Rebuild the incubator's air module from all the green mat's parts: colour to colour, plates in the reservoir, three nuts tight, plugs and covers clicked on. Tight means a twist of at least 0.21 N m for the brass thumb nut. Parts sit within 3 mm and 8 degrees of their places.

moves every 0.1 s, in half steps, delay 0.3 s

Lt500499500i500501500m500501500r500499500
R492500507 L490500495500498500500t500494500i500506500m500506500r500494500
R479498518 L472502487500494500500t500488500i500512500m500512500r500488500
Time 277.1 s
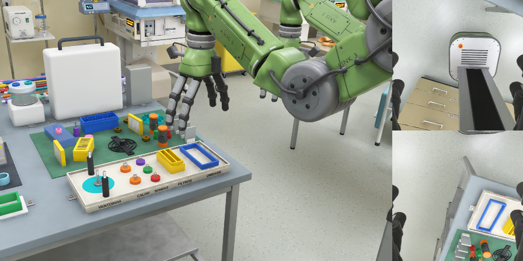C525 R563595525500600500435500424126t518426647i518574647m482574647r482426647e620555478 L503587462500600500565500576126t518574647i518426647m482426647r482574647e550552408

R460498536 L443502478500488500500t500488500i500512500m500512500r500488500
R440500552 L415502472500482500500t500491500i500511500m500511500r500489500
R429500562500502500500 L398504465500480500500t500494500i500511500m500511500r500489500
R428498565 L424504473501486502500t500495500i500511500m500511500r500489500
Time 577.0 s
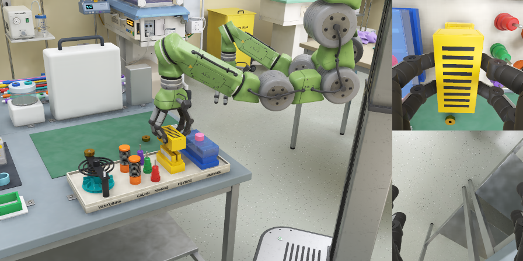C525 R535645646501600499466500406126t518426647i518574647m482574647r482426647e604608622 L485631522500600499414500449038t519527646i518472646m482472646r482527646e558595522

hold
L498514505
L495530508e497514503
L496538506e501514502
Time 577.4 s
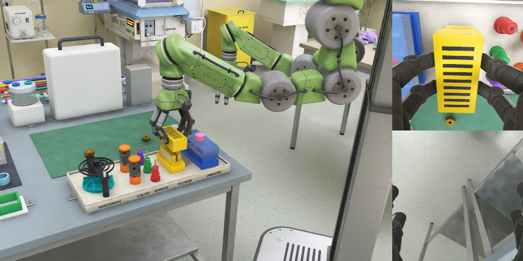C525 R536644644501600500466500406126t518426647i518574647m482574647r482426647e604608621 L486631521500600500414500449038t519527646i518472646m482472646r482527646e558595522

L501536502e504512500
L503522501
L502506499
hold
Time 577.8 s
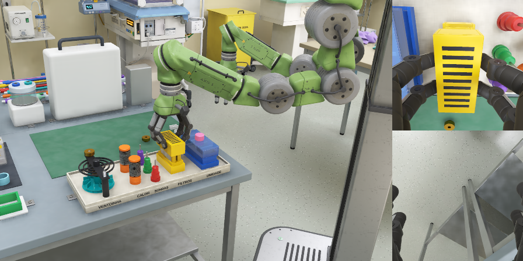C525 R536644645501600500466500406126t518426647i518574647m482574647r482426647e604608621 L485637522500600500414500449038t519527646i518472646m482472646r482527646e558597522

hold
hold
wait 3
L500498500
hold
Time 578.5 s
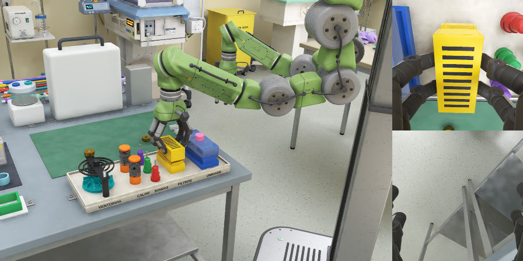C525 R536644645501600500466500406126t518426647i518574647m482574647r482426647e604608622 L485640522500600500414500449038t519527646i518472646m482472646r482527646e559598522

L502498499
hold
L504500499
L505502496502502499500
L505506496
L504508499t500468485i500548473r500453474
L503510501
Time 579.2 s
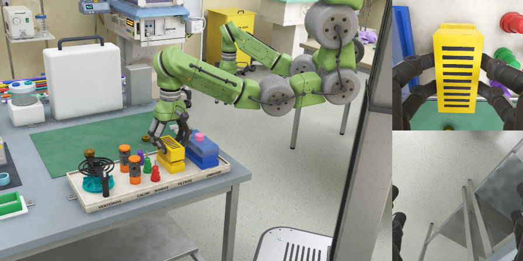C525 R536644645501600500466500406126t518426647i518574647m482574647r482426647e604608622 L485640522500600500414500449038t519527646i518472646m482472646r482527646e559598522

L503512501
L503514501
L502514499
L504516500
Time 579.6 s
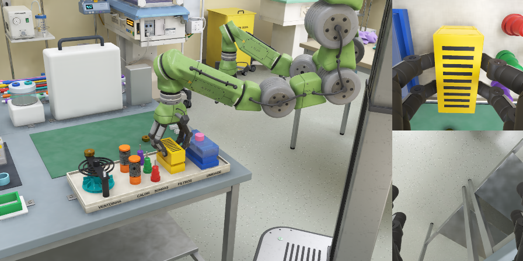C525 R536644645501600500466500406126t518426647i518574647m482574647r482426647e604608622 L485642522500600500413501450038t519527646i518472646m482472646r482527646e559600522

L504522500499500498500
L506528500
L506534500t500467485i500547475m500547474
L506536500
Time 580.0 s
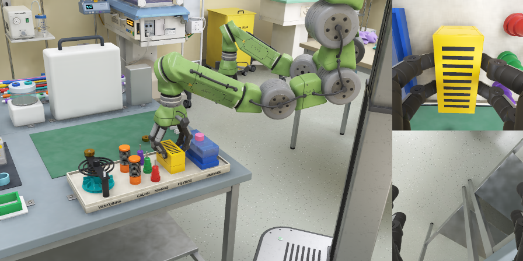C525 R536644645500600500466500406126t518426647i518574647m482574647r482426647e604608622 L485644522500600500413500450038t519527645i518473645m482473646r482527646e559601522

hold
hold
L504516499501500497500t500474490i500537484m500537484r500462483
L502498499500502500500t500491498i500514497m500514497r500486497
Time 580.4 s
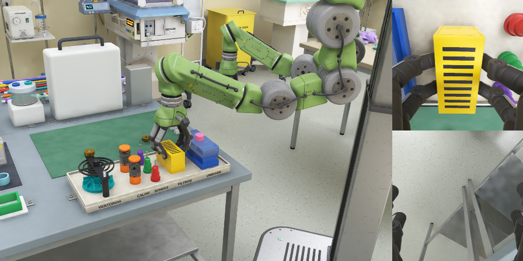C525 R536644645500600500466500406126t518426647i518574647m482574647r482426647e604608622 L485644522499600500413499450038t519528645i518473645m482473645r482528646e559601522

L502496499t500501500i500500501m500500501r500500501
L502496499501500502500i500499500m500499500r500501500
Lt500502500m500499500r500501500
L502494499t500502499i500499499m500499499r500501499
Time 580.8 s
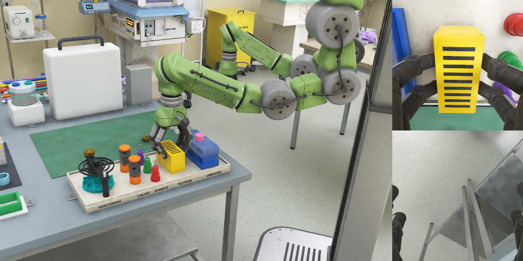C525 R536645645501600500466500406126t518426647i518574647m482574647r482426647e604608622 L485644522499600500413499450039t519528645i518472645m482473646r482528646e560601522

L502486499t500503500i500498500m500498500r500502500
L504478500
L504472500t500501500i500499500m500499500
L502470499i500498500m500498500r500502500
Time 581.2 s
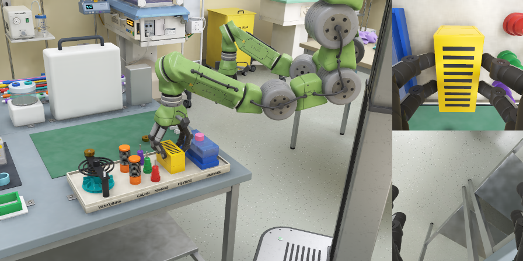C525 R536644645501600500466500406126t518426647i518574647m482574647r482426647e604608622 L485643522499600500413499450045t519531645i518470646m482470646r482531646e560601522

L502480499t500501500m500498500r500502500
Lt500501501i500498501m500498500r500502500
Lt500502501i500498501
Lm500498501r500501500
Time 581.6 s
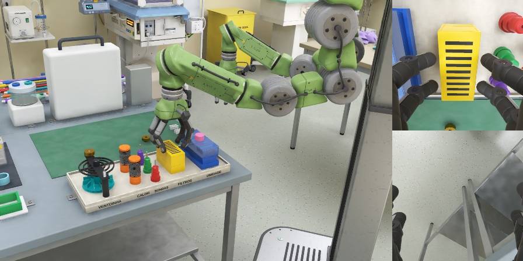C525 R536644645501600500466500406126t518426647i518574647m482574647r482426647e604608622 L485638522498600500413499450048t519533645i518468646m482468646r482532646e560598522

L501496502t500498500i500502500m500502500r500497500
L499482509500502500500t500496500i500505500m500504500r500495500
L491468522500506500500m500505500
L474470557500514500500t500496500i500505500m500504500r500495500
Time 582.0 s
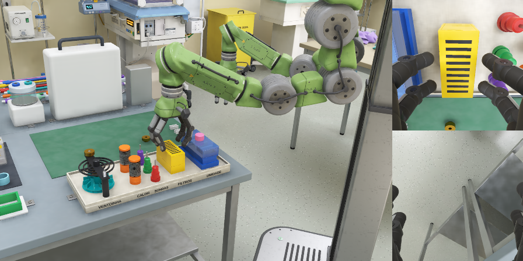C525 R536644645501600500466500406126t518426647i518574647m482574647r482426647e604608622 L485637522499600500413499450052t519534646i518466646m482466646r482534646e560597522

L459482590500522500500t500496500i500505500m500504500r500496500e455476529
L450504608503526501500t500496500e450484538
L450524612507528502500t500491498i500515496m500515496r500485496
L452542612508526504500t500499500i500501500m500501500r500499500
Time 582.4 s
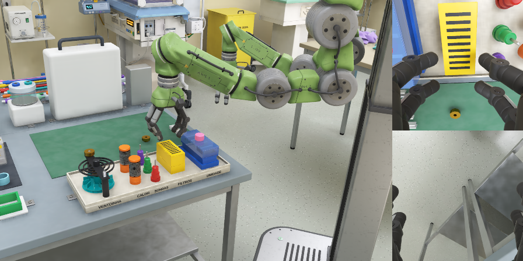C525 R536644645501600500466500406126t518426647i518574647m482574647r482426647e604608622 L481632531499600500410499457042t519530646i518471646m482471646r482528646e556594524

L452550607508526504500t500492498i500513497m500513497r500487497
L456556600510524503500t500503501i500494502m500494502r500506502
L461556589510522503500
L470546569505518502500r500508502
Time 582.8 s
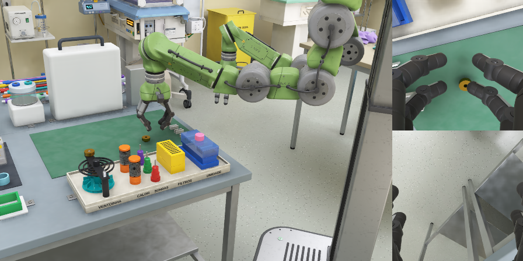C525 R536644645501600500466500406126t518426647i518574647m482574647r482426647e604608621 L470638555499600503403500476028t519524645i518479645m482479645r482521645e545593533

L480532544503510503500
L491516521503504503500
L500506504i500499500
hold
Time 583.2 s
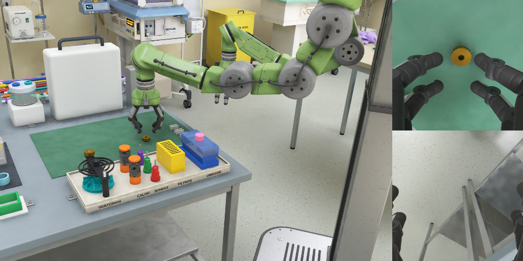C525 R536644645501600500466500406126t518426647i518574647m482574647r482426647e604608621 L462649573501600507400501491034t519526646i518475646m482475646r482525647e535594542

hold
hold
hold
hold
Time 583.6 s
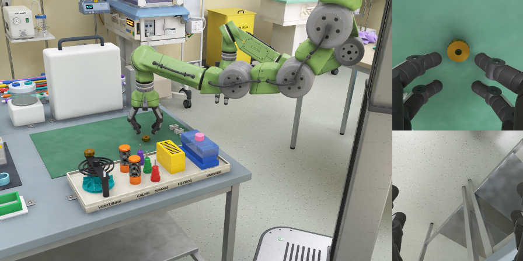C525 R536644645501600500466500406126t518426647i518574647m482574647r482426647e604608621 L461651575500600508400500492035t519526646i518474647m482474646r482525647e534594543

L499498498
hold
hold
L504500499
hold
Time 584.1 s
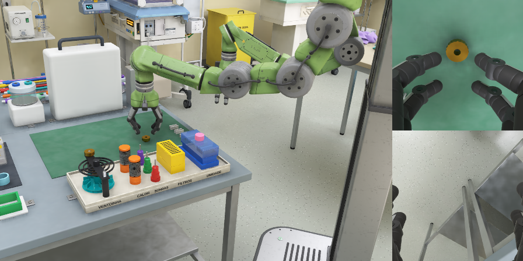C525 R536644645501600500466500406126t518426647i518574647m482574647r482426647e604608621 L461651574500600508400500492036t519526646i518474647m482474646r482525647e534594543

L502506499
L504518499500502500500
L504524500
L504522500
L502516499501500502500
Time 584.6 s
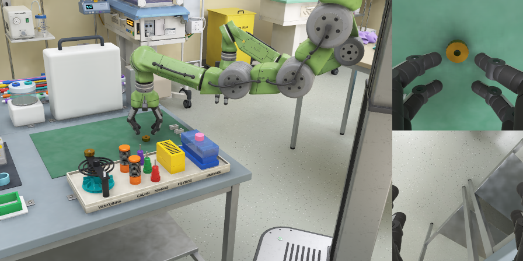C525 R536644645501600500466500406126t518426647i518574647m482574647r482426647e604608621 L461652574500600508400500492036t519526646i518474647m482474646r482525647e534594543

hold
hold
hold
hold
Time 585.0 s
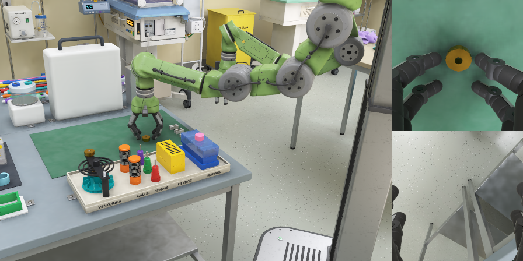C525 R536644645501600500466500406126t518426647i518574647m482574647r482426647e604608621 L461657574500600508400500493036t519526646i518474647m482474646r482525647e534596542

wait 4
Lt500496500i500505500m500505500r500494500
Lt500490500i500511500m500511500r500489500
Lt500489500i500511500m500511500r500489500
Lt500498500i500505499m500505499r500495499
Lt499490496i500517493m500515494r500485493
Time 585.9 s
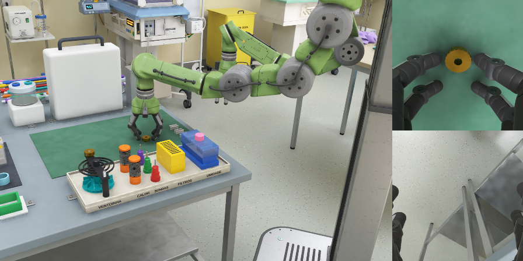C525 R536644645501600500466500406126t518426647i518574647m482574647r482426647e604608621 L461657574499600509400500493032t519524646i518476647m482476646r482523647e534597542

L504498499t499481491i500530485m500525487r500474486
Lt500476488i500533482m500528484r500472483
Lm500519489r500481489
L501486497500496500500t500475489i500534483m500521489r500480489
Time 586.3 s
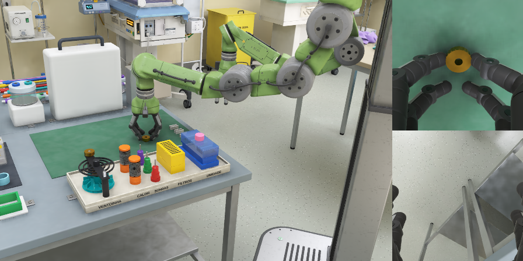C525 R536644645501600500466500406126t518426647i518574647m482574647r482426647e604608621 L461657574499600509400500493021t518519646i518482646m482489644r482510643e534597542

L501468491500490500500
L497450469500468500500i500534482
L492440439500436500500
L490440416500414500500
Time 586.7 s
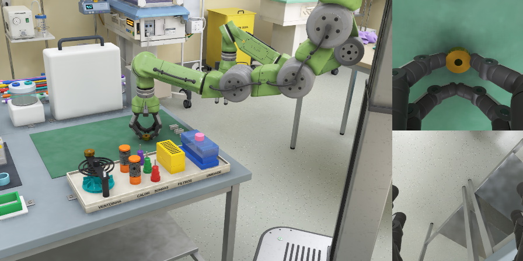C525 R536644645501600500466500406126t518426647i518574647m482574647r482426647e604608621 L461655574499600509400500491019t518518646i518482646m482494642r482504641e535596542

L490446404500402500500
L489450402499396498500
L487450402499396498500
L488452404499396498500
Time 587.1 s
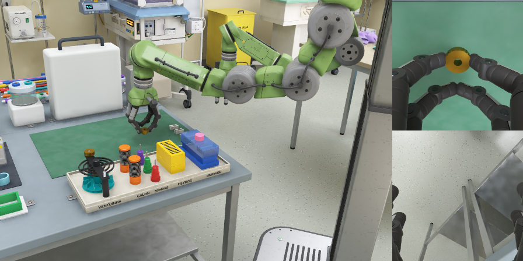C525 R536644645501600500466500406126t518426647i518574647m482574647r482426647e604608621 L459642560494600507418500443019t518518646i518482646m482494642r482505641e536596537

L488452404499396498500
L487458402499396498500
L487466402500396500500
L486478405498398501500
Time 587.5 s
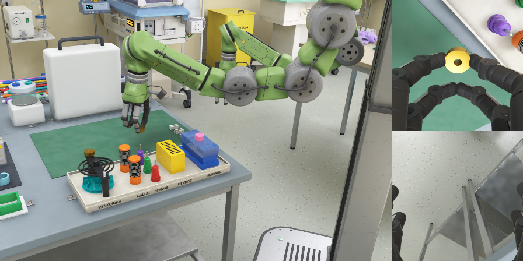C525 R536644645501600500466500406126t518426647i518574647m482574647r482426647e604608621 L456632539492600502482500402019t518518646i518482646m482494642r482505641e535594530

L488488404497398499500t501476489i499535482m500521488r500479488
L489494406499398498500i499535482
L488496404500398500500i499535482
L488498404498398501500i499535482
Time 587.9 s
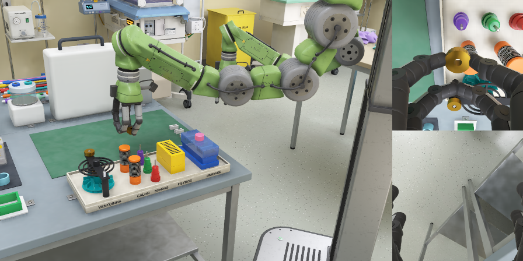C525 R536644645501600500466500406126t518426647i518574647m482574647r482426647e604608621 L452626517493600495558500418019t518518646i518482646m482494642r482505641e530591522

L489498406498398501500i499535482
L489502406498400501500i499535482
L488510411499402503500i499535482
L493518428499422503500i499535482
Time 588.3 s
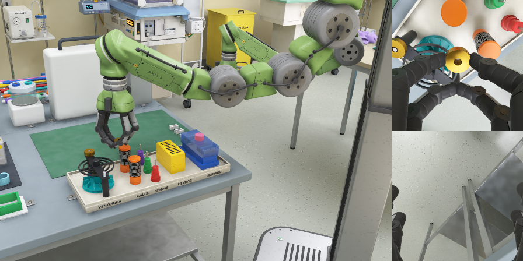C525 R536644645501600500466500406126t518426647i518574647m482574647r482426647e604608621 L449626496500600492599499483019t519518646i518482646m482494642r482504642e523589513

L496528455499450503500i499535482
L499526479499476503500i499535482
L501510497499492503500i499535482
Li499535482
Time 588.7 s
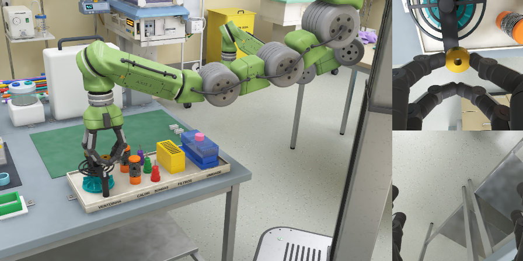C525 R536644644501600500466500406126t518426647i518574647m482574647r482426647e604608621 L447630478505600493589499546019t519517646i518482646m482494642r482504642e517584503

L503498503i499535482
Li499535482
Li499535482
Li499535482
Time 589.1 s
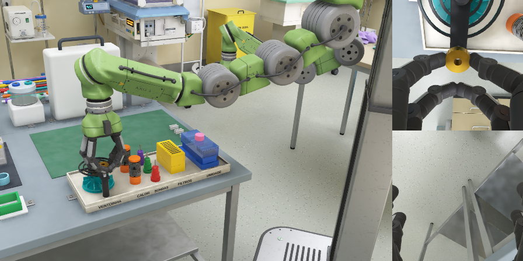C525 R536644645501600500466500406126t518426647i518574647m482574647r482426647e604608621 L446632476504600493585500552019t519518646i518482646m482494642r482504642e517584502

Li499535482
L506496504i499535482
Li498535482
Li498535482
L503496501i498535482
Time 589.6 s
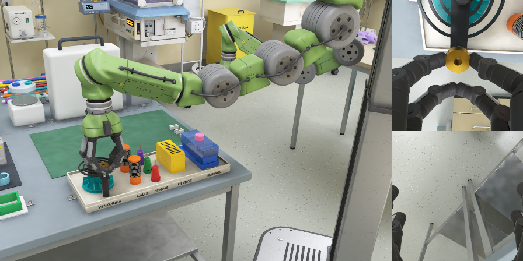C525 R536644645501600500466500406126t518426647i518574647m482574647r482426647e604608621 L446633476504600493585500552019t519518646i518482646m482494642r482504642e517585502

Li498535482
Li498535482
L503498501501500497500i498535482
L504500499i498535482
L504504499i498535482
L503506501i498535482
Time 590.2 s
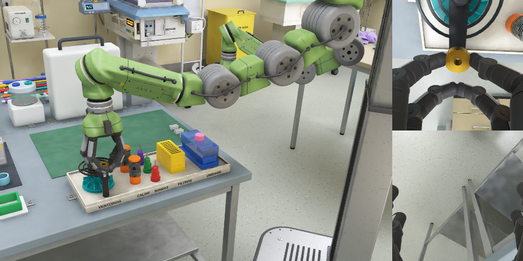C525 R536644645501600500466500406126t518426647i518574647m482574647r482426647e604608621 L446632477504600493585500552019t519518646i518482646m482494642r482504642e517585502

L503506503i498535482
L503506503i498535482
L503506501i498535482
L503506501i498535482
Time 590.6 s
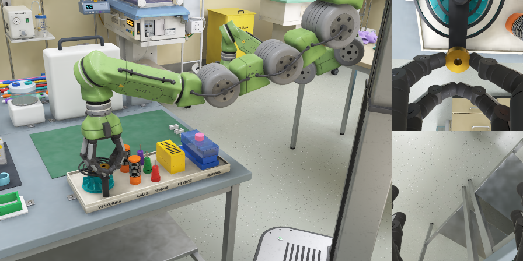C525 R536644645501600500466500406126t518426647i518574647m482574647r482426647e604608621 L446634476506600493585499552019t519518646i518482646m482494642r482504642e516584502

L504506500i498535482
L504506500i498535482
L503502501i498535482
L503496501t500476488i498535482
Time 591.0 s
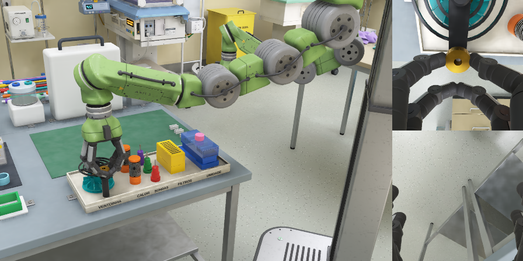C525 R536644645501600500466500406126t518426647i518574647m482574647r482426647e604608621 L446636476505600493585499552019t519518646i518482646m482494642r482504642e517585502

Li498535482
L503498501i498535482
Li498534482
Li498534482
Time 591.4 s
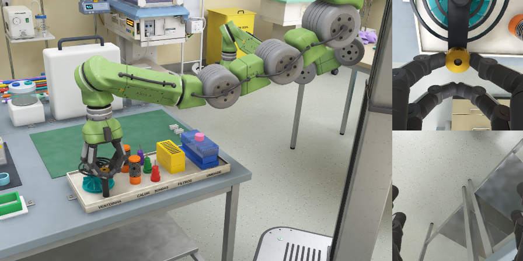C525 R536644645501600500466500406126t518426647i518574647m482574647r482426647e604608621 L446637476505600493585499552019t519518646i518482646m482494642r482504642e517585502

Li498535482
L503498501500502500500i498535482
L500498500500520500500i498535482
L497498499500544500500i498535482
L494498500500574500500i498534482
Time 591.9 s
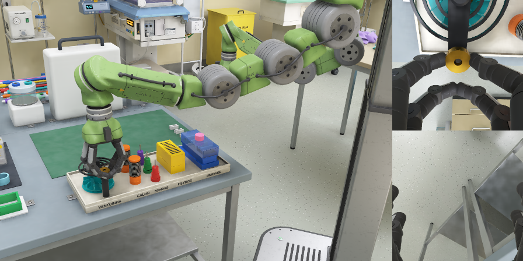C525 R536644645501600500466500406126t518426647i518574647m482574647r482426647e604608621 L446637476505600493586499552019t519518646i518482646m482494642r482504642e517585502

L489498500500600500500i498535482
L488498502500612500500i498535482
L488498507500614500500i498535482
L489498510500614500500i499535482
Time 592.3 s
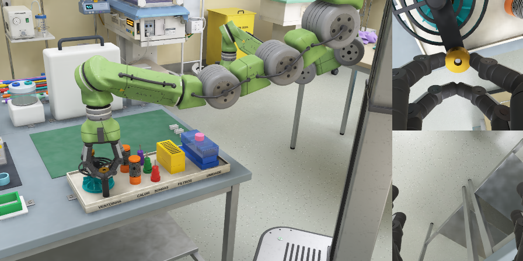C525 R536644645501600500466500406126t518426647i518574647m482574647r482426647e604608621 L445637476502600492599499512019t519518646i518482646m482494642r482504642e517585502

L492498514501614502500i499535482
L495498515501614502500i499535482
L497498516500612500500i499535482
L500498517500614500500i499535482
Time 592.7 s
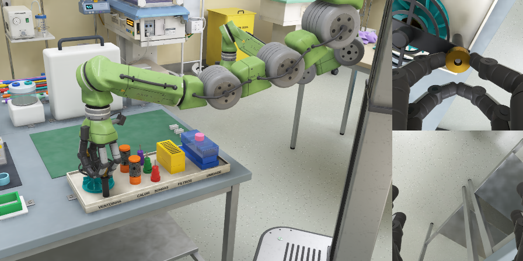C525 R536644645501600500466500406126t518426647i518574647m482574647r482426647e604608621 L441637477495600493573499432019t519518646i518482646m482494642r482504642e518586502

L504498518500614500500i499535482
L509498518500614500500i499535482
L511498517500612500500i499535482
L514498514500612500500i499534482
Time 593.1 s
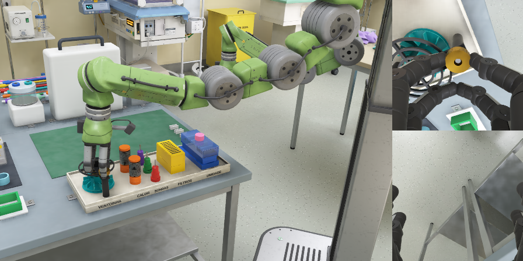C525 R536644645501600500466500406126t518426647i518574647m482574647r482426647e604608621 L440637480492600500496499400019t519518646i518482646m482494642r482504642e519586502

L518498513500614500500i499534482
L518498508500614500500i499534482
L519498506500614500500i499534482
L520498501500614500500i499534482
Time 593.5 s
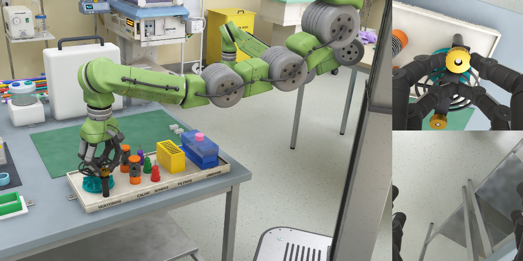C525 R536644645501600500466500406126t518426647i518574647m482574647r482426647e604608621 L442637484494600506421499438019t519518646i518482646m482494642r482504642e519584502

L519498499500614500500i499534482
L519498495500612500500i499534482
L516498492500614500500i499534482
L514498491500614500500i499534482
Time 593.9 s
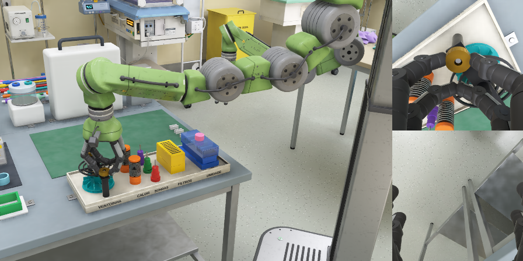C525 R536644645501600500466500406126t518426647i518574647m482574647r482426647e604608621 L445637484501600509402499520019t519518646i518482646m482494642r482504642e519580501

L512498487500614500500i499534482e494482500
L508498486500614500500i499534482e494488500
L505498485500610500500i499534482e494492502
L503498490500574500500e496500501
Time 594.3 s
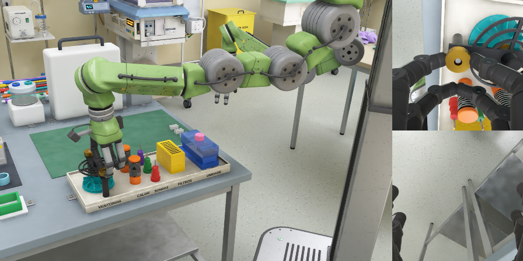C525 R536644645501600500466500406126t518426647i518574647m482574647r482426647e604608621 L448637482507600505452499587019t519518646i518482646m482494642r482504642e518575501

L503498497500530500500
hold
hold
L503498503498496501500t499479491i499530486m500518490r500482490
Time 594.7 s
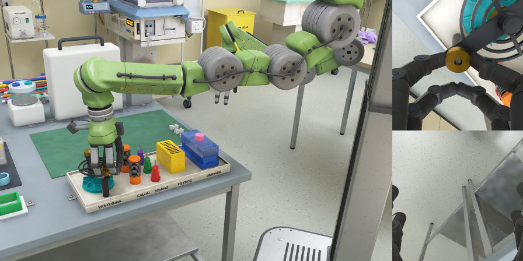C525 R536644645501600500466500406126t518426647i518574647m482574647r482426647e604608621 L449637479509600500515499599019t519518646i518482646m482494642r482504642e517573501

L503498503498488501500t500491497i500513496m500508497r500492497
L505494507498468501500t500501500i500500501m500500501r500500501
L503490509498446501500i500499500m500499500r500501500
L500488513500422500500t500502499i500499499m500499499r500501499
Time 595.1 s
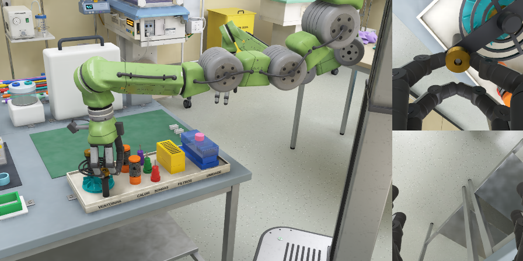C525 R536644645501600500466500406126t518426647i518574647m482574647r482426647e604608621 L449637480509600499513500599020t519518646i518482646m482494642r482505642e517574501

L499488513500402500500t500502500i500499499m500498499r500502499
L497490514500392500500i500498499
L494496513501390502500t500501500
L491498510501390502500i500499500m500496501r500504501
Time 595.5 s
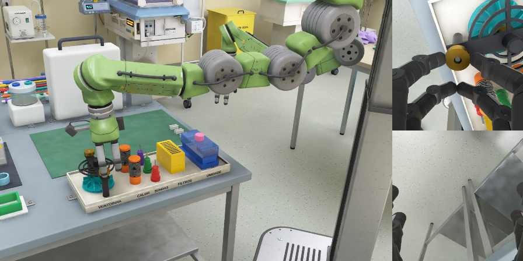C525 R536644645501600500466500406126t518426647i518574647m482574647r482426647e604608621 L448635482508600503466500594025t519521646i518479647m482492643r482507642e517575502

L490500508500390500500t500499500m500491502r500510503
L488498507500390500500t500500501m500490503r500511503
L488496502500390500500m500491503r500510503
L489496498500390500500r500506502
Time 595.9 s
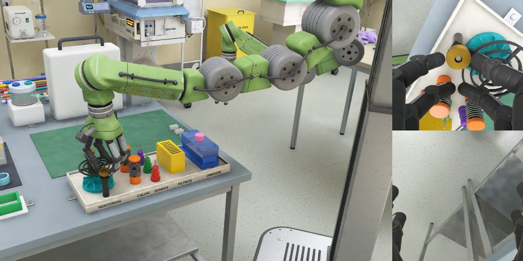C525 R536644645501600500466500406126t518426647i518574647m482574647r482426647e604608621 L446635484503600508407500538028t519522646i518478646m482489643r482509642e518580501

L488498496501390502500m500497501
L491498493501390502500r500502501
L494498489500390500500
L496498489500388500500m500499500
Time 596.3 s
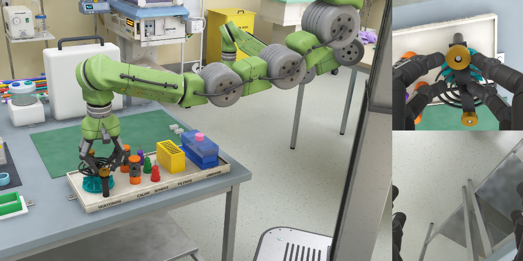C525 R536644645501600500466500406126t518426647i518574647m482574647r482426647e604608621 L442635484496600508410500457028t519522647i518478646m482480646r482520646e518584501

L498496488500388500500
L501498487500390500500
L503498486500390500500
L506496487500390500500
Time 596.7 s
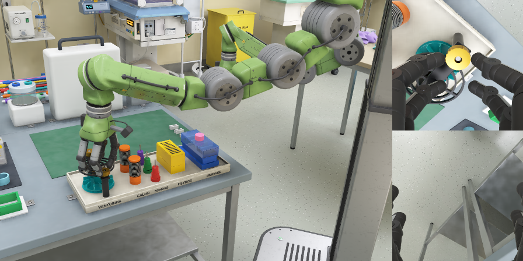C525 R536644645501600500466500406126t518426647i518574647m482574647r482426647e604608621 L440635481492600502472500404028t519522647i518478646m482479646r482521647e518587501

L508496488500390500500
L513498489500390500500
L516498492500390500500
L518500496500390500500
